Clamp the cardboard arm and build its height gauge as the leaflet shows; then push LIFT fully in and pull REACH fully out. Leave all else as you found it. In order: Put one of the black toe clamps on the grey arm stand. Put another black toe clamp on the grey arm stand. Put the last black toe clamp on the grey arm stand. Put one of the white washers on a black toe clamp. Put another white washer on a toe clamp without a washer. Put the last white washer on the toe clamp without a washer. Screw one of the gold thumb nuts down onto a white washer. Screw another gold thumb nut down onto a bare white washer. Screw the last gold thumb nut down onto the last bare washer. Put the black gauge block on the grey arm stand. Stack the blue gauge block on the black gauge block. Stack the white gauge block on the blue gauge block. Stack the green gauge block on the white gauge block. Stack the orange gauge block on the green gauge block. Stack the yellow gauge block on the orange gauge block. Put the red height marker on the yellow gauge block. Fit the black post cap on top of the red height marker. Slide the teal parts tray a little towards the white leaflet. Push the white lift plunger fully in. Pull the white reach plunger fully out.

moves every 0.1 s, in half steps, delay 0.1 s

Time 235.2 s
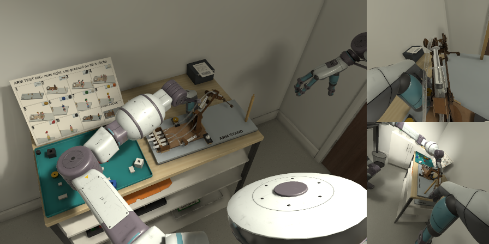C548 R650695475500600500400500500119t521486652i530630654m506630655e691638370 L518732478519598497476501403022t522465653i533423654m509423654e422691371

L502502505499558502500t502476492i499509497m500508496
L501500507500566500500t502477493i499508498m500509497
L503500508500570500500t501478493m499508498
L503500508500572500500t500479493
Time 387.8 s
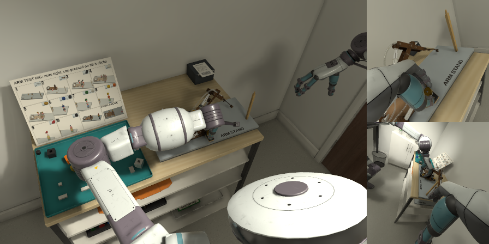C548 R650695476500600500400500500119t521486652i530630654m506630655e691638370 L538733449501600500502500400024t522464653i533421654m509419654e428687378

L502500501501544503500t502480494i499509497m499511496e476490484
L500500500501580503500t503473491i499513497m499514495
L499498502501590498500t502474491
L501498503499586497500t501476492e467498471
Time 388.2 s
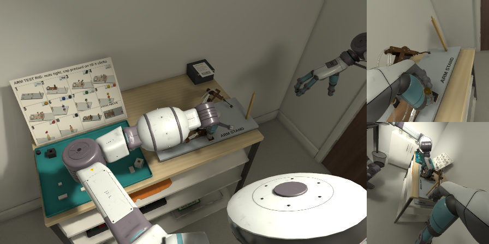C548 R650695475500600500400500500119t521486652i530630654m506630655e691639371 L538733449499600500467500406016t523460652i533425653m508422654e425686376

L500496504501578498500t500479493i498506498m500510496
L503496503502574496500t500482494i499504499m500508497
L503496503500572496500t499484495i499502499m500506497
L504496506499572497500t499487496i500501499m500505498
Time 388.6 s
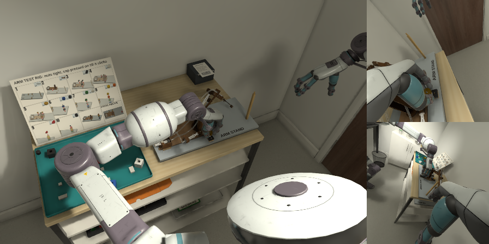C548 R650695475500600500400500500119t521486652i530630654m506630655e691638371 L537733449500600501420500440016t523461653i533426653m508422654e421686371

L505496504499572497500t498489497i499501500m500504499e528514522
L507496505499568497500t499492498i500501500m500503499
L507496503501548498500t500498500i500501500m500501500
L507496503500518500500t500499500i500500499m500499500
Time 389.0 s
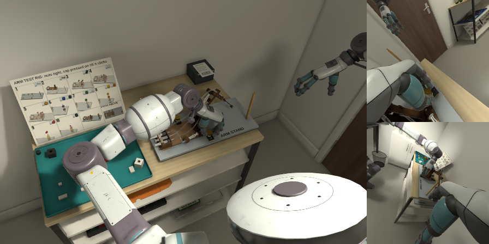C548 R650695476500600500400500500119t521486652i530630654m506630655e691638371 L538733449501600501401501485019t524463653i533425654m508423654e425690375

L506498502498474499500t499498499i500499500m500498500
L504500502498438499500t499498499m500497500e470476479
L501500498500426500500t499497499i500498501
L501500498500428500500t500498499i500498500
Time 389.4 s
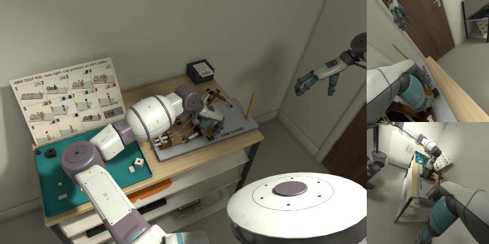C548 R650695476500600500400500500119t521486652i530630654m506630655e691638371 L538733450500600500408500461023t523466653i533424654m508421654e424688374

L501500498501428498500t500498499
L501500498503428499500
L501500498502426501500t500498499e508490508
L501500498500422500500
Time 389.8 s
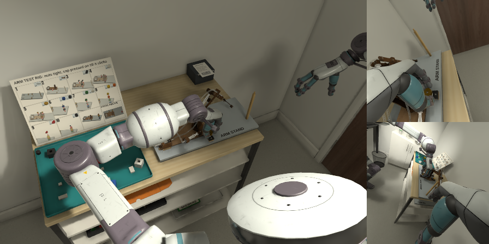C548 R650695476500600500400500500119t521486652i530630654m506630655e691638370 L538733449501600500442501419023t523465653i533422653m508420654e421685372

L501500498499416502500t500499500e533498529
L501502498501412503500t498502501i500498501m501499501
L503500499501434503500t498498501i500497501m501499500e544498535
L501500498501468503500t499500501
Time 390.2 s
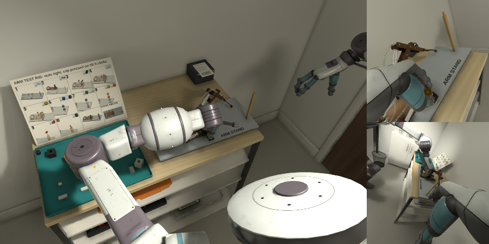C548 R650695476500600500400500500119t521486652i530630654m506630655e691638370 L538733449502600500499500400024t522465653i534421654m509419654e427684377

L500500500501520503500t500491498i500503499m500504498
L500500500501568503500t502481494i499511497m499511496e462492471
L500500500500586500500t502475491i498514496m499514495
L499498502501584498500t502478492i499510497m499512496
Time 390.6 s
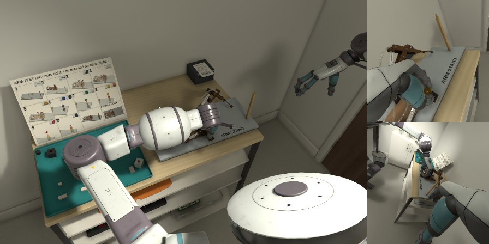C548 R650695475500600500400500500119t521486652i530630654m506630655e691638371 L538733449500600501475500403017t523460652i533424653m509421653e426683376

L501496503501578498500t501479493i499508498
L504496502499574497500t500480494i499507498m500510497e488498488
L504496502499574497500t500482494i499506498m500509497
L506496502499572497500t500483495i499504499m500507498
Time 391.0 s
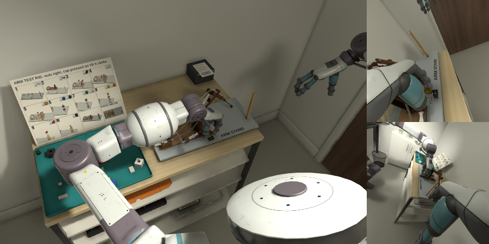C548 R650695476500600500400500500119t521486652i530630654m506630655e691638371 L537733449499600501426500433016t523460652i534426653m508422654e421683372

L506498502499572497500t499486496i499503499m500506498
L506496502499574497500t499488496i499502499m500505498
L507496503499562497500t499494498i500501499m500502499e531516524
L508496501499540497500t500499500i501500500m500499500
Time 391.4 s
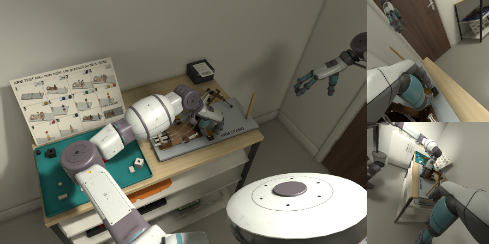C548 R650695476500600500400500500119t521486652i530630654m506630655e691638371 L537733449500600501402501480017t523462653i533426653m508423654e424688374

L506496500500520500500t500499500i500499500
L506498500500508500500t499498499i500498500m500498500
Lt499498499i500498500m500498500
Lt499498499i500498500m500498500
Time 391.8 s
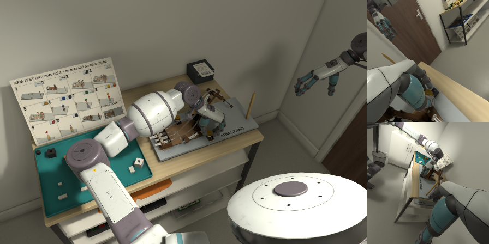C548 R650695475500600500400500500119t521486652i530630654m506630655e691638370 L538732449501600501400501494023t524467654i533425653m508422654e428689377

Lt499497499m500499500
L503500503500480500500t499496499
L505500504500448500500t498495499
L503498503500428500500e470468479
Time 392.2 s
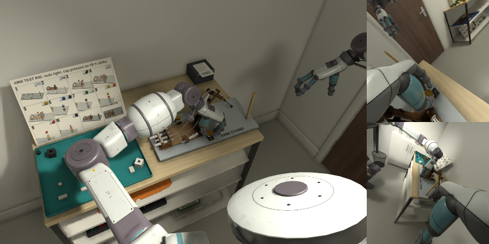C548 R650695476500600500400500500119t521486652i530630654m506630655e691638370 L538733450500600501402501482025t524468653i533423653m508420654e427688376

L504498502501426498500t499493498
L504500500501428498500t500492498
L503500497500430500500t502492498
L503500499500428500500t502491498
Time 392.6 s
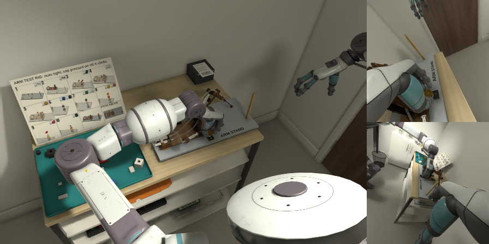C548 R650695475500600500400500500119t521486652i530630654m506630655e691638371 L538733450501600500426500433025t520467653i533423653m508420654e422683372

L503500499502422501500t503492498e514508512
L503500499502416501500t503492498e531526524
L502500501501408503500t503493499
L502498501501420503500t500501501i500498502m501501501
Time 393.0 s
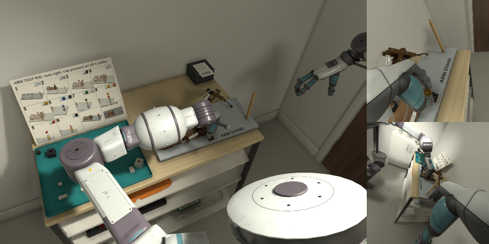C548 R650695475500600500400500500119t521486652i530630654m506630655e691638370 L538733450502600500477500403021t522463652i533423653m508420654e424685375

L504498500501450503500t500499500i500497501m501500500
L504500502501498503500t501487497i499503499m500506498
L502500501501554503500t502476492i499510496m499511495e467494476
L500498500502584501500t502474491i499511496m499512495
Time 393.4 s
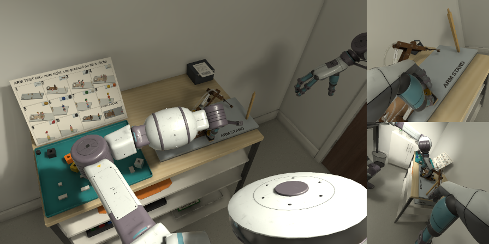C548 R651695476500600500400500500119t521486652i530630654m506630655e691638370 L539733450501600500497500400020t522462652i533423653m509421654e431687379

L498498504501588498500t501474491i499508498m499513495
L500498506501582498500t499476492e472494478
L500496506501576498500t496478492m500511496
L501496507499572497500t494480493i500502499m501509497
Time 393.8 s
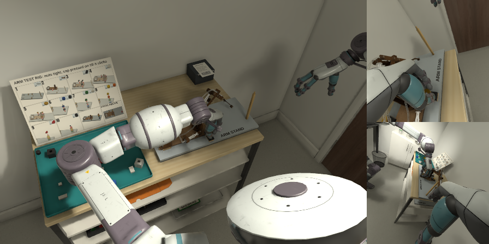C548 R650695475500600500400500500119t521486652i530630654m506630655e691638370 L539733449499600501438500421011t528459652i532430652m508424653e422685373

L501496507499572497500t492483494i500501500m501506498
L501498507501572498500t491486495i500499500m501505498
L503496508501574498500t490489496i500498501m500504498
L506496507499568497500t494493498i500499500m500502499e533516525
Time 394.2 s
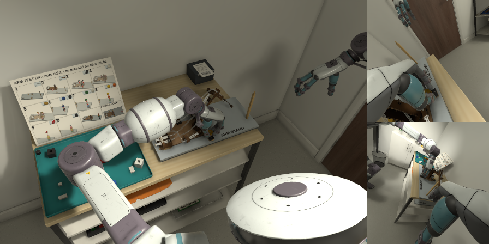C548 R650695475500600500400500500119t521486652i530630654m506630655e691638371 L538733449500600501407500464013t527460652i533429652m509423653e423688373

L506496507499546497500t500498500i500501500m500501500
L505498504498514499500t502499500m500501500
L503498503498468499500t501499500i500500499m500499500
L501500503500436500500t499498499i500499500
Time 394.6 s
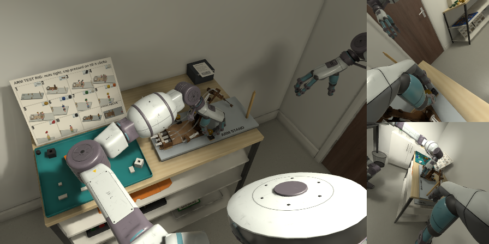C548 R650695476500600500400500500119t521486652i530630654m506630655e691638371 L539733450501600501401501485017t529463653i533429652m509424654e428690377

L500500500500426500500t499498499i500498500m500498500e470470479
L501500498500428500500t500498499i500498500m500498500
L501500498500430500500t500499499
L498502499500428500500m500499499
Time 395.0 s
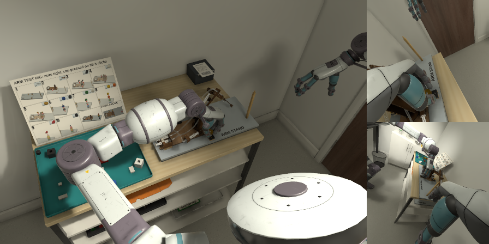C548 R650695475500600500400500500119t521486652i530630654m506630655e691638370 L539732450501600500423500436019t528463652i533427652m509420654e422685373

L498500499502426501500
L499500497502422501500e519496517
L498502499501416503500i500501500m499501500
L498502499501414503500t493502502i500493503m500498501e549496540
